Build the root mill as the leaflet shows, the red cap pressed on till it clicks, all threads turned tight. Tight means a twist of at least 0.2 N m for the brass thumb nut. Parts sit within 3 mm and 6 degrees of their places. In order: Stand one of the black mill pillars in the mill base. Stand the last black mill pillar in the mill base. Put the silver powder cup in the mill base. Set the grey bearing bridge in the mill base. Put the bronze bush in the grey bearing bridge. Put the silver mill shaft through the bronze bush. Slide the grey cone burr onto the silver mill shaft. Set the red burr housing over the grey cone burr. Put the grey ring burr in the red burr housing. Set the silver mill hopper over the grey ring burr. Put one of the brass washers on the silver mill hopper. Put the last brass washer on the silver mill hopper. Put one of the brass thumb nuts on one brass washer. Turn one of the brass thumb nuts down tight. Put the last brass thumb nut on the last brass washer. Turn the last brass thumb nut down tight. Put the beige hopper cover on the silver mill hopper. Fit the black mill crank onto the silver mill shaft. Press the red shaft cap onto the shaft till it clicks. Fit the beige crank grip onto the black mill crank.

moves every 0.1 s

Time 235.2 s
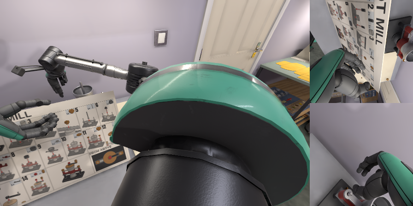C538 R393596385499600501434499575028t515525625i523568625m506568625r490540566l479539560e493555348 L425570326553517583505402517030t515476624i521431626m504431625r488430622l472428609e419548208 E427538

R493498504500519500500
R492498504499519500500
R493499504500517500500
R494498504500516499500
R495498504500512499500
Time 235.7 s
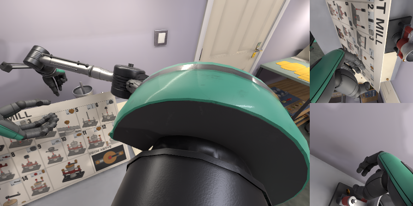C538 R389596388500600500462500592028t515525625i523568625m506568625r490540566l479539560e482555343 L425570326553517583505402517030t515476624i521431626m504431625r488430622l472428609e419549208 E427538

R495498503500507500500
R497499502
hold
hold
hold
Rt500498500i500504501m500498499
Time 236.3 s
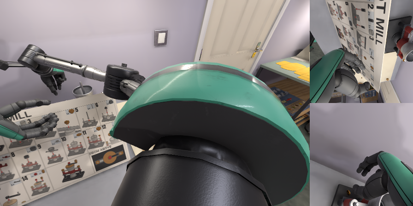C538 R388595389500600500467500595028t515525625i523568625m506568625r490540566l479539560e479554341 L425570325553517583505402517030t515476624i521431626m504431625r488430622l472428609e419549208 E427538

Rt499488501i498515502m499487490
Rt500474501i497524501m499477472
Rt500469499i495529498m500480459
Rt500475497i494520497m501493466
Rt500487497i495512497m501499483
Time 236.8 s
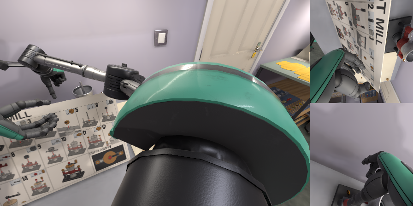C538 R388595389500600500467500595068t515491624i517603625m506545580r490540566l479539560e479554341 L425570325553517583505402517030t515476624i521431626m504431625r488430622l472428609e419549208 E427538

Rm501499493
Rm500499496
Rt500501500i499498500
R500497500t500506501i500493501
R500494500t500512501i500489501
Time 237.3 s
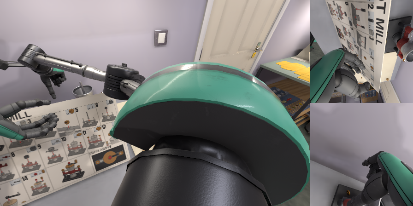C538 R388595389500600500467500595063t515492624i515596626m506544575r490540566l479539560e479554341 L425570325553517583505402517030t515476624i521431626m504431625r488430622l472428609e419549208 E427538

R500492500t500515501i500492500
R500493499t500513500
R500495499t500512500i500493499
Rt500512500i500491499
R500499500t500512500i500490500
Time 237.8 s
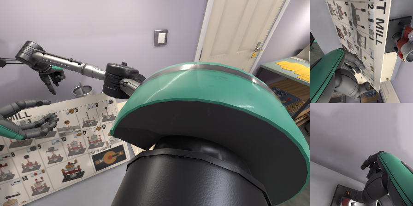C538 R388592388500600500467500595035t515513624i515583625m506544575r490540566l479539560e478553341 L425570326553517583505402517030t515476624i521431626m504431625r488430622l472428609e419549208 E427538

Rt500510500i500489500
Rt500509500i500488500
R501499500t500508500i500487500
R504499502500501500500t500509500i500489500e504497503 B501500502
R510500505t500502499i500496499r500500499l500500499 B503500506
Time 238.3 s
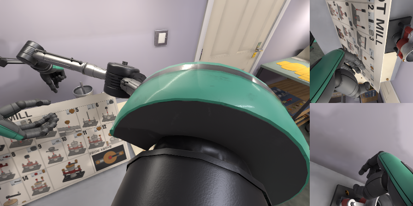C538 R389592389500600500468500595012t515527625i515565626m506544574r490540566l479539560e479553342 L425570326553517583505402517030t515476624i521431626m504431625r488430622l472428609e419549208 E427538

R516500507500502500500t501507498i501492498m500500497r500500497l501501498 B505501510
R523501509500503500500t500503500i500498500m500500499r500500499l501500500 B507502513
R527500511499503500500t500501500i500498500 B509502516
R532499512499504500500t500504499i500495499m500500498r500500499l500500498 B510502519
R535499514500504500500t500499500i500501500m500500501r500500501l500500501 B510502522
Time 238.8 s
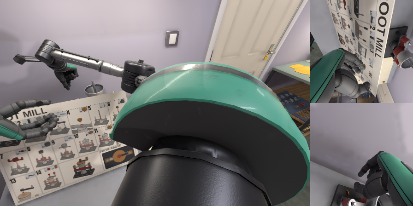C538 R402592394499600500474500596005t515532623i516559624m506544572r490540564l479539558e492554347 L425570325553517583505402517030t515476624i521431626m504431625r488430622l472428609e420549208 E427538

R538500514500504499500t500502500i500498500m500500501r500500501l500501500 B511502523
R538499512500504499500t499498501i499503501m500500502l500500501 B512502523
R536499512500504500500t500501500i500499500 B511502521
R533500510499504500500t500499501i500502501 B510502520
R530499509499504500500 B509502518
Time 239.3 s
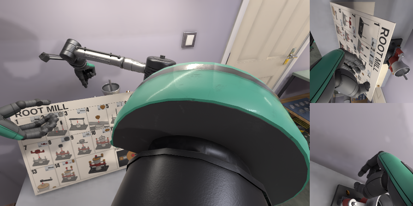C538 R421593401500600500480500598007t515531624i516562626m506543574r490540566l479539559e509551352 L425570325553517583505402517030t515476624i521431626m504431625r488430622l472428609e420549208 E427538

R526499507500503500500 B508501516
R520499505500502500500 B506501512
R513499503 B504501508
R507499502
hold
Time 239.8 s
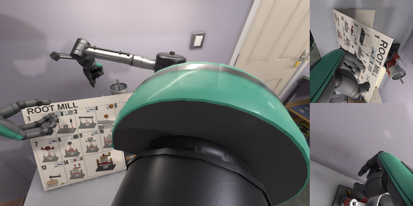C538 R428592403499600500483500599008t515531625i516563626m506544574r490540566l479539559e515548353 L425570325553517583504402517030t515476624i521431626m504431625r488430622l472428609e420549208 E427538

hold
hold
hold
hold
R501500500
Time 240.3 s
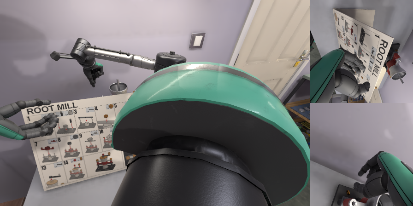C538 R428592403499600500483500599008t515531625i516563626m506544574r490540566l479539559e515548353 L425570325553517583505402517030t515476624i521431626m504431625r488430622l472428609e420549208 E427538

R505499501 B501500502
R510499503500501500500 B503501505
R515499504500502500500 B504501508
R518500505500502500500 B505501511
R523499506500503500500 B506502513
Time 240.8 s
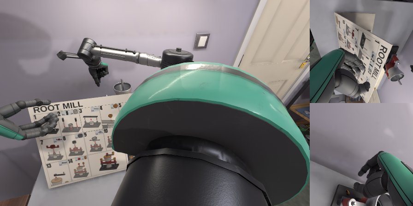C538 R435592405499600500485500599008t515531625i516563626m506544574r490540566l479539559e521546353 L425570326553517583505402517030t515476624i521431626m504431625r488430622l472428609e420549208 E427538

R529500507500504500500 B508502515
R532499507500504500500 B509502517
R535499507500504500500 B510503520
R538500509499504500500 B511504522
R541499507500504499500 B511503523
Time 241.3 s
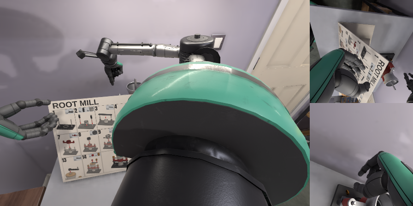C538 R452592409499600500492500600008t515531625i516563626m506544574r490540566l479539559e535535352 L425570325553517583505402517030t515476624i521431626m504431625r488430622l472428609e420549208 E427538

R542498507500505500500 B512503523
R544499507500505500500 B512503524
R545499507499505500500 B512503525
R545500505499505499500 B512503525
R545499504500505500500 B513504524
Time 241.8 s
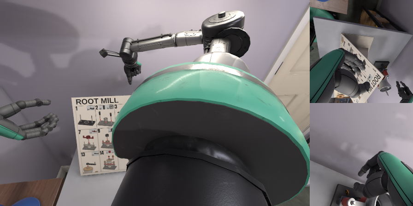C538 R475592412499600500501500600008t515531625i516563626m506544574r490540566l479539559e547521346 L425570325553517583505402517030t515476624i521431626m504431625r488430622l472428609e420549208 E427538

R543499504500505500500 B512504523
R541499503500505500500 B511503522
R539499502500504500500 B510503521
R537499502500504500500 B510503520
R532499501499503500500 B509502518
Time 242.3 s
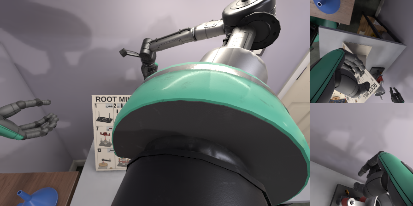C538 R495592413499600500509500600008t515531625i516563626m506544574r490540566l479539559e556511338 L425570325553517583505402517030t515476624i521431626m504431625r488430622l472428609e420549208 E427538

R527499500500503500500 B508502515
R523500500500503500500 B506502513
R520500500 B505501511
R515499499500501500500 B504500508
R510500500500501500500 B503501505
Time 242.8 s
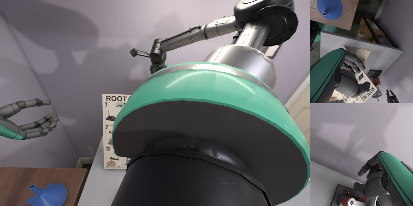C538 R505592413499600500512500599008t515531625i516563626m506544574r490540566l479539559e559508334 L425570326553517583505402517030t515476624i521431626m504431625r488430622l472428609e419549208 E427538

hold
hold
hold
hold
hold
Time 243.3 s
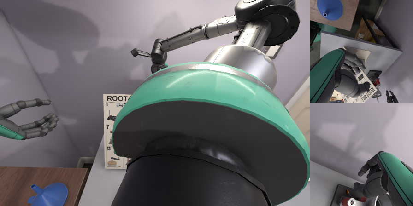C538 R506592413499600500513500599008t515531625i516563626m506544574r490540566l479539559e558508333 L425570325553517583505402517030t515476624i521431626m504431625r488430622l472428609e419549208 E427538

hold
hold
R501503500500501499500
R503507500500502498500
R504512501499506496500
R504514501498509494500
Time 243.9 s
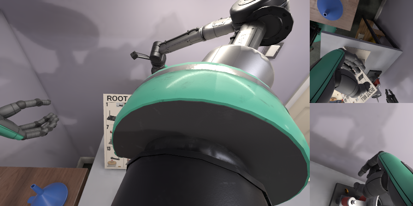C538 R507596414503600499519500598008t515531625i516563626m506544574r490540566l479539559e557509335 L425570326553517583505402517030t515476624i521431626m504431625r488430622l472428609e419549208 E427538

R503517501497512491500
R504518502497514490500
R505519502497514490500
R506519502496514490500
R506520502495514490500
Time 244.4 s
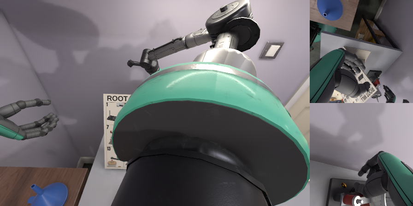C538 R511606414518598490542502591008t515531625i516563626m506544574r490540566l479539559e548516343 L425570326553517583505402517030t515476624i521431626m504431625r488430622l472428609e419549208 E427538

R505520502495514491500
R505520502494514491500
R505520501494514491500
R505520501494514491500
R505520501494514492500
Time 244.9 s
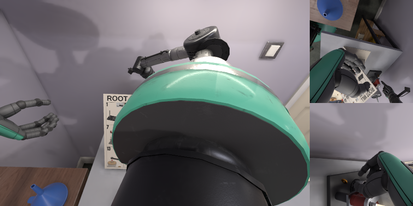C538 R514616414529592473564503577008t515531625i516563626m506544574r490540566l479539559e538531351 L425570325553517583505402517030t515476624i521431626m504431625r488430622l472428609e419548208 E427538

R505518501493513493500
R505517501494511494500
R504514500496507496500
R503511499
R502506500500501499500
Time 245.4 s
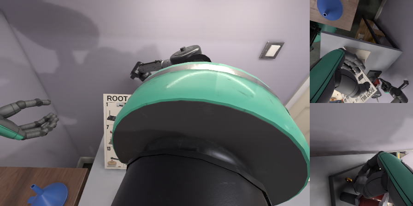C538 R516623414531587462574504567008t515531625i516563626m506544574r490540566l479539559e530544353 L425570325553517583505402517030t515476624i521431626m504431625r488430622l472428609e419548208 E427538

hold
hold
hold
R500502499
R501506497
R501509496
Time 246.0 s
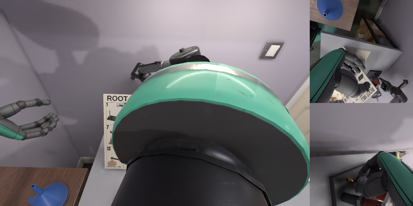C538 R516625414531587462574503567008t515531625i516563626m506544574r490540566l479539559e529544353 L425570325553517583505402517030t515476624i521431626m504431625r488430622l472428609e419549208 E427538

R501509497500499501500
R501509498
R502508498
R501508498
R501507498
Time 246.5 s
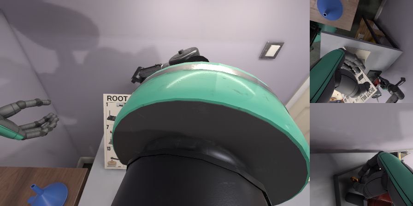C538 R516630412530587462574504568008t515531625i516563626m506544574r490540566l479539559e529545353 L425570325553517583505402517030t515476624i521431626m504431625r488430622l472428609e419549208 E427538

R501507498
R502505499
R501503499
hold
hold
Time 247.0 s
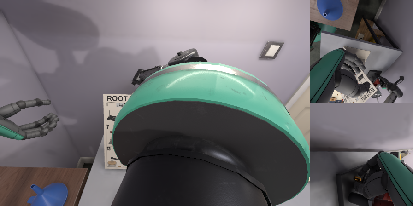C538 R517632412530587462574504568008t515531625i516563626m506544574r490540566l479539559e529546352 L425570325553517583505402517030t515476624i521431626m504431625r488430622l472428609e419549208 E427538

hold
Rt500506500i500493500
hold
Rt500506500i501492500
R499500500t500506500i501493499
Rt500505500
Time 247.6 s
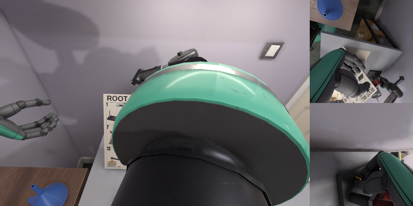C538 R517632412530587462574504568000t515538625i516554626m506544574r490540566l479539559e529546352 L425570325553517583505402517030t515476624i521431626m504431625r488430622l472428609e419549208 E427538

R500500500t500503499
Rt501505498i501493498
Rt501509496i502489496m500500497r500500497l500500497
Rl501500497
Rt501510497m500500497r500500497
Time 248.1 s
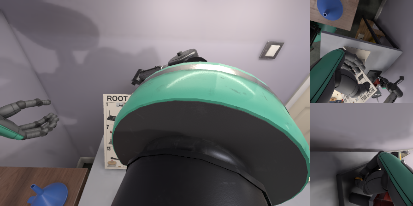C538 R517632412530587462574504568000t515539624i517550625m506544571r490540563l479539557e529547352 L425570325553517583505402517030t515476624i521431626m504431625r488430622l472428609e419549208 E427538

Ri501493498m500500497r500500497l501501498
Rm500500497l501500498
Ri501492497m500500497r500500497l500500498
Rm500500497r500500497l500500498
hold
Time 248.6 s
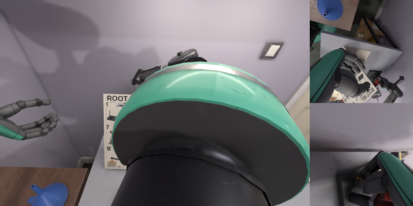C538 R517632412530587462574504568000t515539624i517551625m506544566r490540559l479540554e529547352 L425570325553517583505402517030t515476624i521431626m504431625r488430622l472428609e419549208 E427538

Rm500500497r500501498l500501498
hold
hold
Rt502509497m500501498r499501499l500501499
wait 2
R500497500r500501499
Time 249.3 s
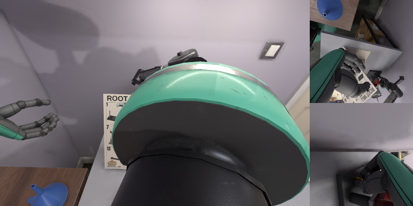C538 R517632412530587462574504568000t515539624i517551625m506545563r490541557l478541551e529547352 L425570325553517583505402517030t515476624i521431626m504431625r488430622l472428609e419549208 E427538

R499494500
R499490501
R498488502
R498486503
R497486503
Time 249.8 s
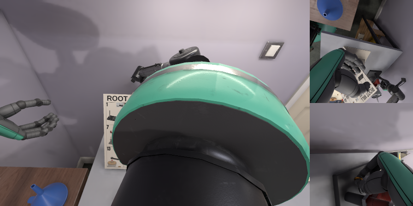C538 R516627413530588462574504568000t515539624i517551625m506545563r490542556l478541551e530545353 L425570326553517583505402517030t515476624i521431626m504431625r488430622l472428609e419549208 E427538

R498489502
R498492501
R499495501
hold
hold
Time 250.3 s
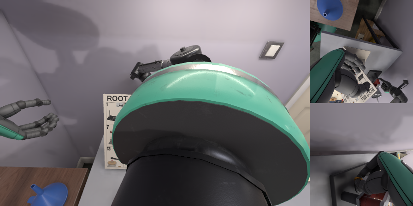C538 R515624414530587462574504568000t515539624i517551625m506545563r490542556l478541551e530544353 L425570325553517583505402517030t515476624i521431626m504431625r488430622l472428609e419549208 E427538

hold
R500494500
R500487499501499500500
R499478498503496502500
R497472496505491504500
R495467494506488506500
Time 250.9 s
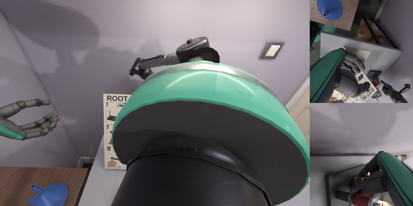C538 R515616413530590468569503572000t515539624i517551625m506545563r490542556l478541551e535536352 L425570325553517583505402517030t515476624i521431626m504431625r488430622l472428609e419548208 E427538

R494465491506486507500
R493464489506486508500e527460484
R493464488506486509500e527463481
R492465486506486510500e527467478
R491466485505486510500
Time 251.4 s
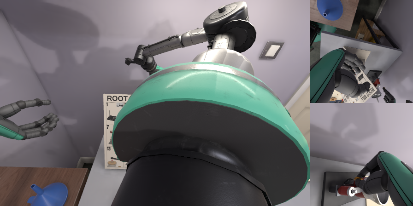C538 R511598409523596486548501588000t515539624i517551625m506545563r490542556l478541551e548515343 L425570325553517583505402517030t515476624i521431626m504431625r488430622l472428609e419549208 E427538

R491468483504486509500
R490468482504486509500
R490469480504485510500
R489470480503486511500t503509497i501493498r500501499
R490473481502487510500
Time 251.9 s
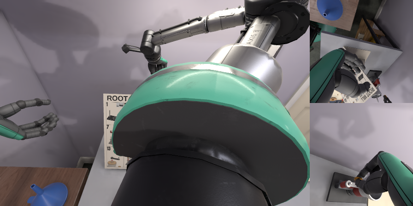C538 R505582400508600498524500597000t515540624i517552626m506545563r490542556l478541551e561504329 L425570326553517583505402517030t515476624i521431626m504431625r488430622l472428609e419548208 E427538

R491476483501489508500
R493481487501493505500
R495486491
R497493496
hold
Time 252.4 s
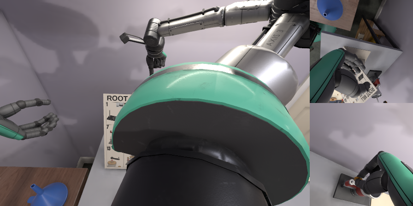C538 R501573394500600501514499599000t516539624i517551626m506545563r490543556l478541551e567503322 L425570326553517583505402517030t515476624i521431626m504431625r488430622l472428609e419548208 E427538

R500500500
hold
B500500499
B496499492
B488498479
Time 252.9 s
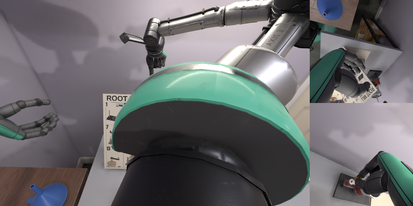C538 R502573394501600500514500599000t516539624i517551626m506545563r490543556l478541551e567503322 L425570325553517583504402517030t515476624i521431626m504431625r488430622l472428609e420548208 E427538

B479497463
B472496448
B466495437
B462495429
B460495425
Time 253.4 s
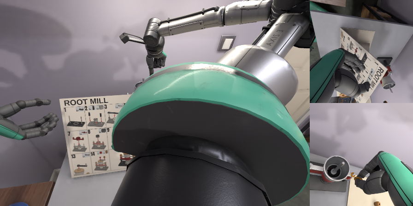C538 R501573394500600500514500599000t516539624i517551626m506545563r490543556l478541551e566502321 L425570325553517583505402517030t515476624i521431626m504431625r488430622l472428609e419548207 E427538

B460495425
B462495429
B466496436
B471496447
B479497462
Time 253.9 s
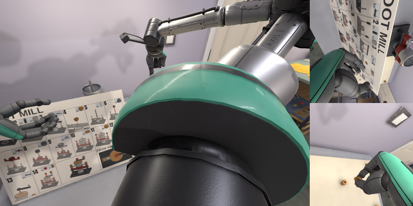C538 R501573394500600500514500599000t516539624i517551626m506545563r490543556l478541551e566503321 L425570326553517583505402517030t515476624i521431626m504431625r488430622l472428609e418548208 E427538

B488498478
hold
hold
hold
hold
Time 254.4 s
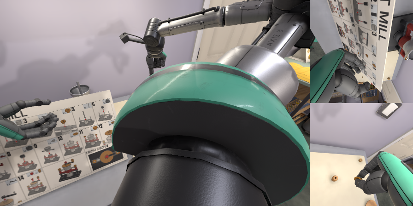C538 R502573394501600500514500599000t516539624i517551626m506545563r490543556l478541551e567503322 L425570325553517583504402517030t515476624i521431626m504431625r488430622l472428609e420548208 E427538

hold
R499504501
R494511502499498500500
R489517504498493500500
R486521506496487500500
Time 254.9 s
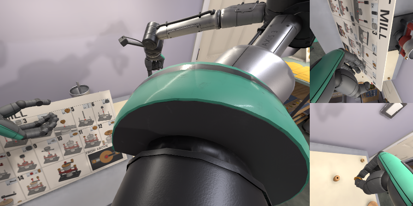C538 R499577395500600499510501600000t516539624i517551626m506545563r490543556l478541551e565504324 L425570326553517583505402517030t515476624i521431626m504431625r488430622l472428609e419548208 E427538

R485525508495483500500
R486527508495482500500
R485527507495482500500
R484527507495481500500
R484527508495481500500
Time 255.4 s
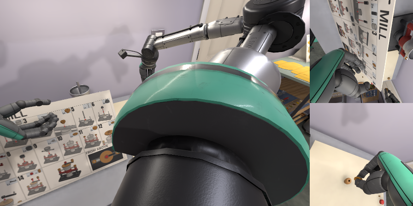C538 R491591398503599490478511597000t516539624i517551626m506545563r490543556l478541551e561510332 L425570325553517583505402517030t515476624i521431626m504431625r488430622l472428609e419548208 E427538

R484527508495481499500
R484527507495482498500
R484528507495482498500
R484528508495481498500
R484528507496481497500
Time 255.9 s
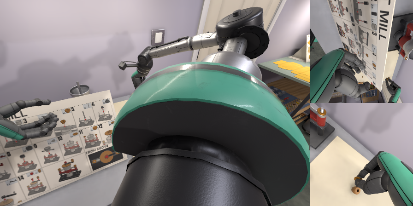C538 R483606402511598482448521583000t516539624i517551626m506545563r490543556l478541551e553520342 L425570325553517583505402517030t515476624i521431626m504431625r488430622l472428609e419548208 E427538

R484528507496481497500
R485528506496482497500
R486529506496482496500
R487529505497482496500t501509497i501492497
R489530505498483496500
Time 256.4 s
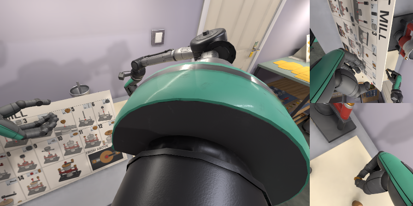C538 R476620405524595480426531560000t516539624i517551626m506545563r490543556l478541551e541532350 L425570325553517583505402517030t515476624i521431626m504431625r488430622l472428609e419548208 E427538

R491529504498486497500
R495525502499492498500
R498518501
R500509500
hold
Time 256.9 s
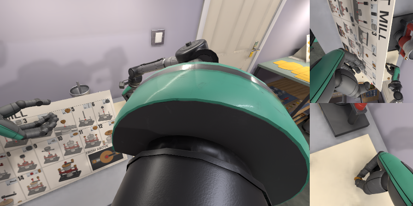C538 R474632406529594482420534549000t515539624i517551625m506545563r490543556l478541551e533539352 L425570325553517583505402517030t515476624i521431626m504431625r488430622l472428609e419548208 E427538

R500500499
hold
hold
R500500500
R500501500
R500503500
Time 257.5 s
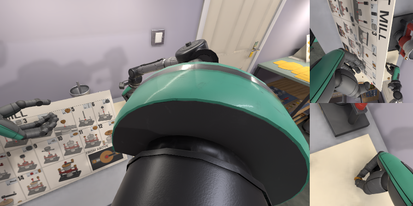C538 R473632406529594482420534549000t515539624i517551625m506545563r490543556l478541551e533540352 L425570325553517583505402517030t515476624i521431626m504431625r488430622l472428609e419548208 E427538

R500504500
R500504500
R500504500
R501504500
R501504500
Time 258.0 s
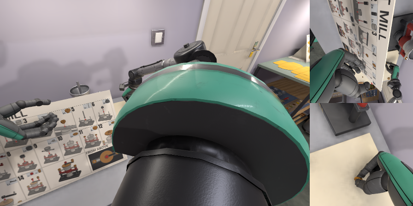C538 R473634406529594482420534549000t515539624i517551625m506545563r490543556l478541551e532541352 L425570325553517583505402517030t515476624i521431626m504431625r488430622l472428609e419548208 E427538

R500504500
R499503499
R500499500
hold
R500500500
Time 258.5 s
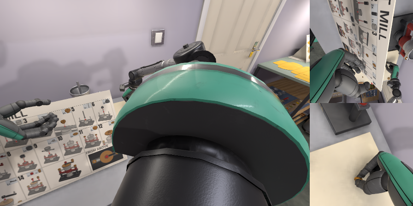C538 R474635406529594482420534550000t515539624i517551625m506545563r490543556l478541551e532541352 L425570325553517583505402517030t515476624i521431626m504431625r488430622l472428609e419548208 E427538

hold
hold
hold
Rt502508497i501495498
Rt500503499i500498499
